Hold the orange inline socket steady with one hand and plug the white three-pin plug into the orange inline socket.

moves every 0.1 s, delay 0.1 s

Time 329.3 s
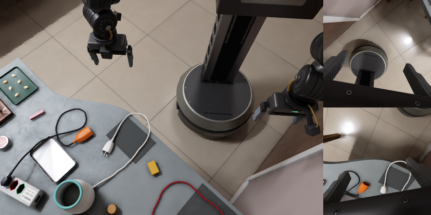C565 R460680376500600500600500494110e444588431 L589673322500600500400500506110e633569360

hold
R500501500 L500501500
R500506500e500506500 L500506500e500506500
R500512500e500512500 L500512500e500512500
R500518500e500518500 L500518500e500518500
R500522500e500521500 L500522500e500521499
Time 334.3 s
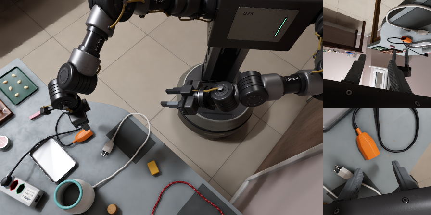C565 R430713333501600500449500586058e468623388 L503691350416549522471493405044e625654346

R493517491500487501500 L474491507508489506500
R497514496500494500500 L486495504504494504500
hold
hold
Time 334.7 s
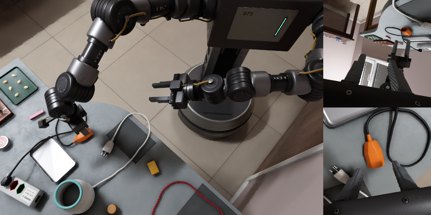C565 R427718330501600501434500575058e469629383 L494688352410541516483501401044e619659348

hold
hold
hold
R503512500
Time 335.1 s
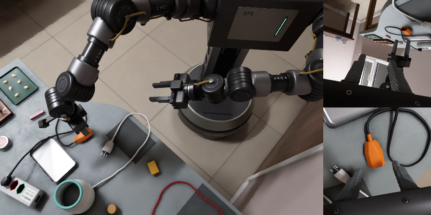C565 R428717330500600500434500575058e469629383 L494688352410541516483500401044e620659348

R505522499499501501500
R505529499
R502527499
R501522501
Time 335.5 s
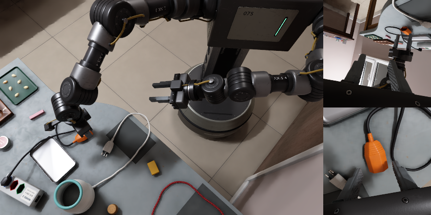C565 R429726329500600499435500576058e467632382 L494688352410541516483500401044e620659348

R501514500
R501507500 L500499501
hold
hold
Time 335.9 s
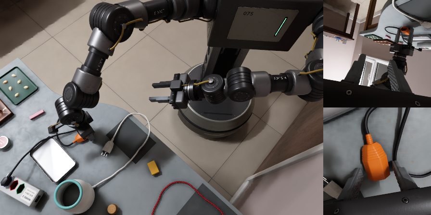C565 R429732329500600499435500576058e466635382 L494688352410541516483500401044e619659348

hold
R500499500500500500460
R500499500500500500460
R500500500500500500460
R500500501500500500460
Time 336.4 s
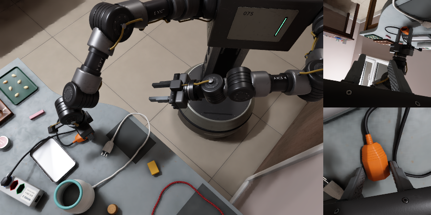C565 R429732329500600499435500576044e466635382 L494688352410541516483500401044e619659348

R500500501500500500490
R500500500500500500490
R501500500500500500490
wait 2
R500500500
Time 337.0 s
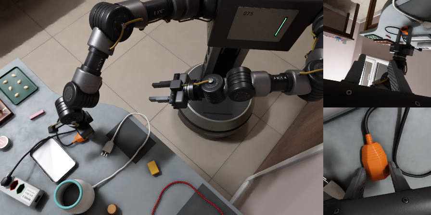C565 R429732329500600499435500576044e466635382 L494688352410541516483500401044e619659348

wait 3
R500489500
R503478501501500498500
R515470505502501490500
R528469511503502481500
R536473515504503475500
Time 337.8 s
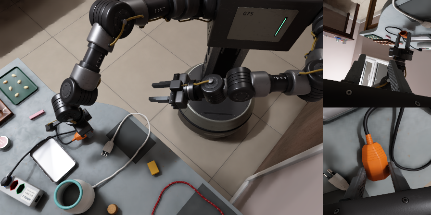C565 R431725330505600501435503576044e467632383 L494688352410541516483500401044e619659348

R541477516505503472500
R545477515505506473500
R547474512504509476500
R547471508502514485500
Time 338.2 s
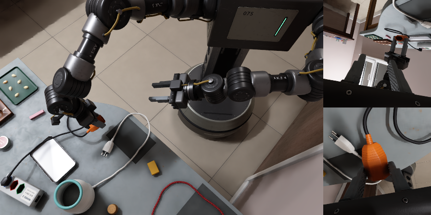C565 R447715336539592505444520580044e463629389 L494688352410541516483500401044e619659348

R544471504500517493500
R536474501499516499500
R526481499500512501500
R514489498500507501500
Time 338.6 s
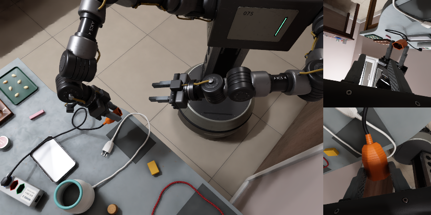C565 R464704339551586496465526590044e457624404 L494688353410541516483500402044e619659348

R505496499500503500500
hold
hold
hold
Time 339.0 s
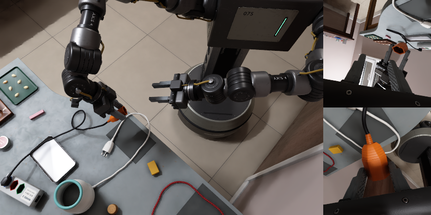C565 R468701338550586493470525592044e456624407 L494688352410541516483500401044e619659348

R503493502499494497500 L499498498510496501500
R505486505497487494500 L497497496521492502500
R507479509495480492500 L495496492531488503500
R508475511494475493500 L493494490538486504500
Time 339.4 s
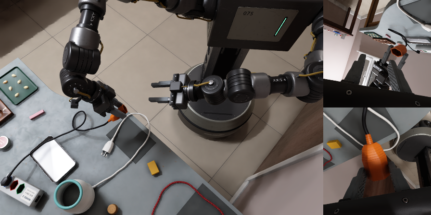C565 R468698339554584495464528589044e457623407 L493687352409538516488514402044e619663348

R509476513493472499500 L492493490543484504500
R509480512492472507500 L493493490544483504500
R508485511491474515500 L493493488544482504500
R507489510491476519500 L493493488544483505500
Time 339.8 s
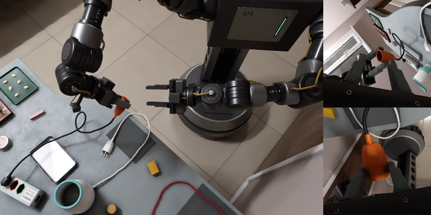C565 R471690344555583508435537566044e465613403 L490685347404523513505566425044e619677349

R506490509490477521500e527469508 L493493489544483505500
R507491508490478521500e518477514 L493494489542484504500
R514490507491480519500e511483517 L494496490535487503500
R524490507493483516500e507488516 L495497492526490502500e493513508
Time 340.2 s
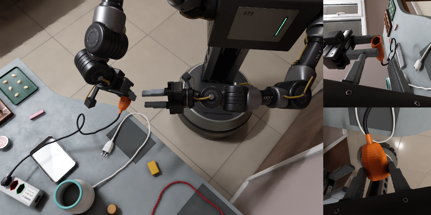C565 R474685347526596509409522535044e476600407 L487682342401512500512597480044e615691353

R530492504496490509500e500496510 L498498495514494502500e497505503
R531495502e494503503 L500499499505497501500
R524497501500500500500e492506499
R517498501e494505499
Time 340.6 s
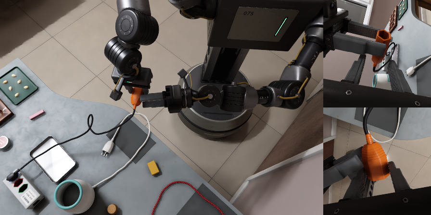C565 R485682350510599505402509519044e477598411 L486681340401510493509599506044e614694355

R509499501 L500500500
hold
hold
hold
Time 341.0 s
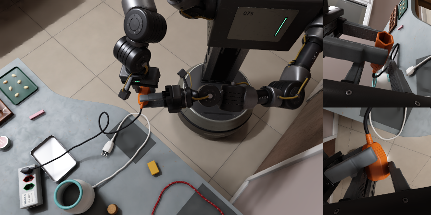C565 R489682350510599505402509519044e475599411 L486682340401510493510599505044e614694355

hold
hold
L501499500500500500460
L501500500500500500460
L500500500500500500460
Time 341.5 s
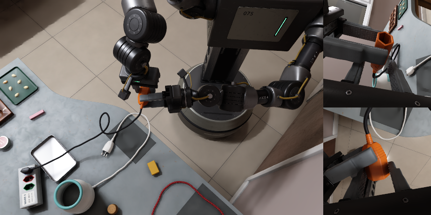C565 R489682350511599505402509519044e475599411 L486682340401510493510599505044e614694355

L500500500500500500463
hold
hold
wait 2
R501500500500500500512
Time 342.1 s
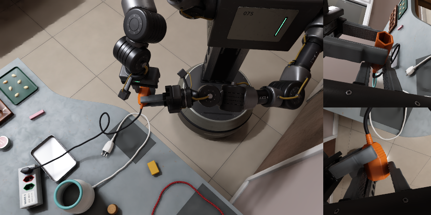C565 R489682350511599505402509519044e475599411 L486682340401510493510599505022e614694355

hold
hold
hold
hold
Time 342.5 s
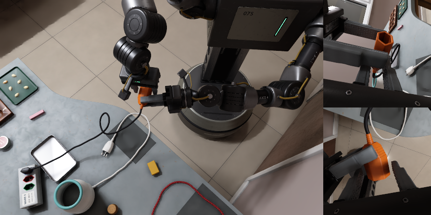C565 R489682350511599505402509519056e475599411 L486682340401510493510599505022e614694355

hold
R499488500e502498501
R496476499e504497501
R487469494e508495497
R477471488e515493489 L501499501502500500500
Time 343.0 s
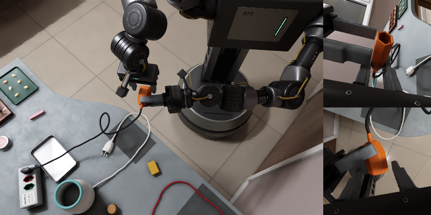C565 R488676349511599505402510519056e476598411 L486682340401510493510599505022e614694355

R466485480500500501500e512500478 L500501501510499501500
R459500473499501502500e504512469 L500503500521498501500e499507503
R460517468498503503500e496521467 L500505500533496502500e501504501
R466527465496505504500 L501506501541496502500e503502499
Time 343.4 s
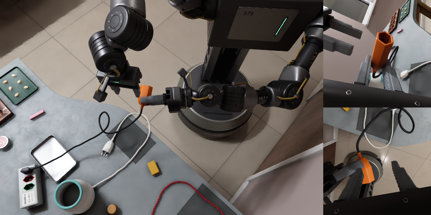C565 R474671340510599503402509520056e480599404 L486682340401510493508596525022e613696356

R473534463494506505500 L502506502545495502500e502502499
R478537462493507505500 L502507503546495502500e501505501
R480540462493507505500 L501510505547496502500e501506501
R480540462493507506500 L500513506548497502500e501507502
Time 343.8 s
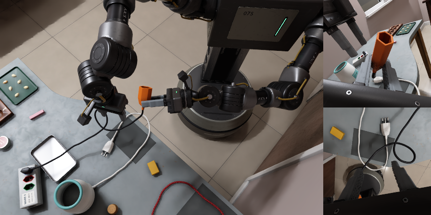C565 R463685325504600496404505528056e477609392 L486685341401511493501562578022e614697356

R481539463493507506500 L500514507547497501500e501505501
R483536465493507505500 L500513508545497501500e501507502
R486530472494506504500 L501510508537498501500e501508503
R489522479496504503500 L501508506528499501500e502508503
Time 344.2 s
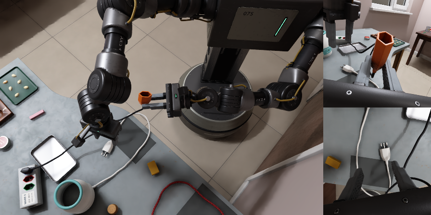C565 R456700311496599488407501537056e475621383 L486691344401512496496502600022e614700356

R494512488497502502500 L501504504516499501500e501504501
R498505495
L500499501501500500500
hold
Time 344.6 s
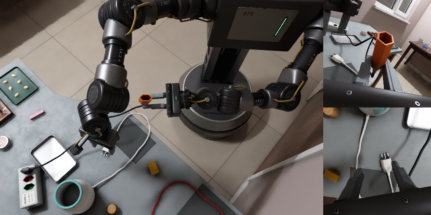C565 R454705306493599485408500539056e475625379 L486693345401512497495482598022e615702357

hold
R500509504500500500494 L501508507496502500500
R499520509 L502516515492504501500
R498530515 L502520519490505501500
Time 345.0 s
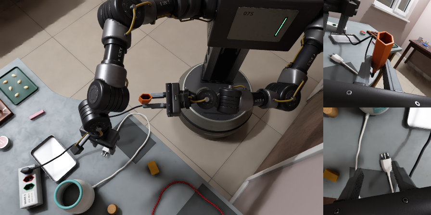C565 R454707307493599485408500539055e474626379 L486695347401512499497486599022e615702357

R497535517 L502519518490505500500
R498537516e480518510 L501512511494504500500
R499537515e482520508 L501504504
R499532511
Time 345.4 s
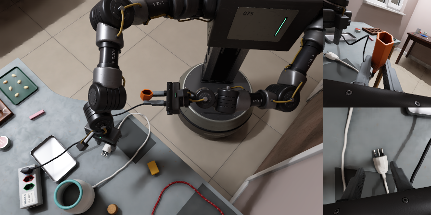C565 R453722314493599485408500539050e467631383 L486701353401511503503497600022e617707358

R500525508
R501518505
R501512503
R500506502
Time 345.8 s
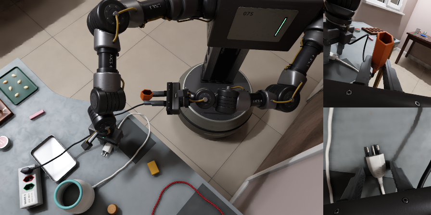C565 R452731316493599484408500539050e463637385 L486701353401511503503496600022e617707358

R500502501
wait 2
R500500500500500500460
R500500500500500500460
R500500500500500500460
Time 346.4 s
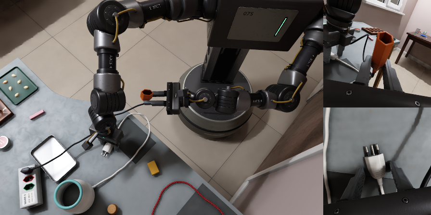C565 R452732317494599484408500539050e462638385 L486701353401511503503496600022e617707358

hold
R501500500500500500465
hold
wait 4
R501489492500503500500
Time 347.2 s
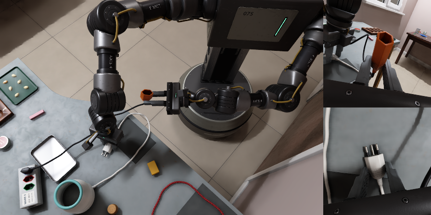C565 R452732317494599484408500539033e462638385 L486701353401511503503496600022e617707358

R502476484500507499500
R501460483498513493500
R499451490495519486500
R495448499493522480500
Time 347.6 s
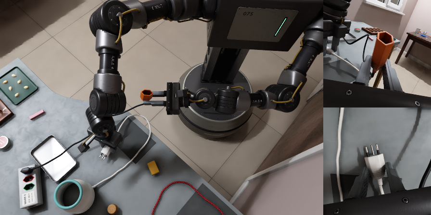C565 R453724312496599484412504548033e465635383 L487701352401511503503496600022e617707358

R493450504492523478500
R493452506491523477500
R494452506491524477500
R498454506492524477500 L501499496502499500500
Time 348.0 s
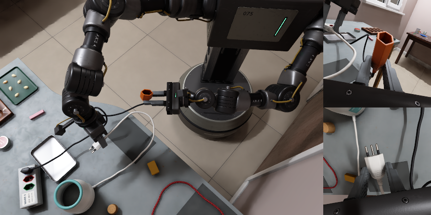C565 R450703312518594471437533571033e459632394 L486701353401511503503496600022e617707358

R503457505493524478500e480509531 L501497492504497501500
R514464501495525479500 L502497488507496501500
R524471498498527480500 L502496486508496501500
R535478495501528480500 L502496483510496501500
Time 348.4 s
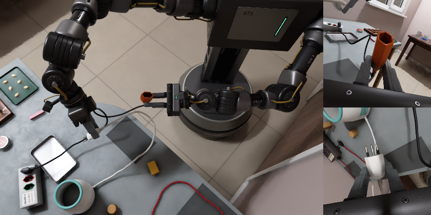C565 R452686314532582453479554581033e450635407 L487700350401511501500491600022e617707358

R543482493502528481500 L503495480511495501500
R546485493503528482500 L503495477513494501500
R546486493503528482500 L503494477513493501500
R546486493503528481500 L503495477513493501500e500494496
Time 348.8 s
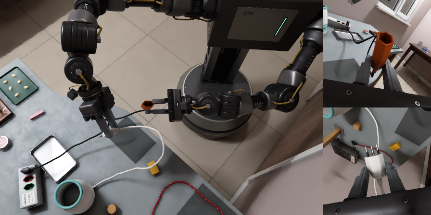C565 R468678312532575442527551582033e446639413 L488699342401510495493475597022e616707359

R546486493504529481500 L503494476513493501500e501490494
R546486493504528481500 L503495476513494501500e500492496
R546487493504528482500 L503495478512494501500e498495499
R543489494503528482500 L502496481511494501500e498496499
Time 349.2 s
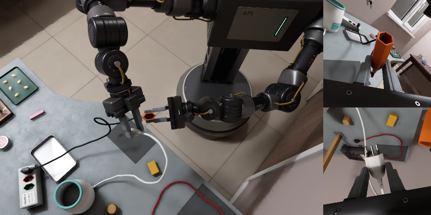C565 R486673309526571435568535564033e448637411 L489697332401510488485458589022e616705357

R537492496503526483500 L502495484509495501500e499494498
R519503501502519487500 L502497487507496501500e500494497
R501511506501510493500 L501497490506497501500e500494497
R493512506500504497500 L500499494
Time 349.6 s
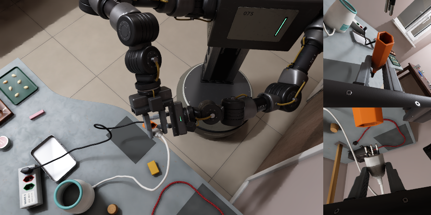C565 R500670307518569430591515539033e453632405 L489695326402511483480447582022e616702357

R495505503500501499500
hold
hold
hold
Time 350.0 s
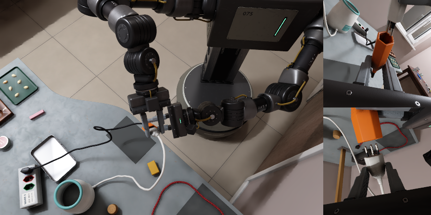C565 R498673309517569430593511534033e451634406 L489695323402511481478443580022e616701356

hold
hold
hold
hold
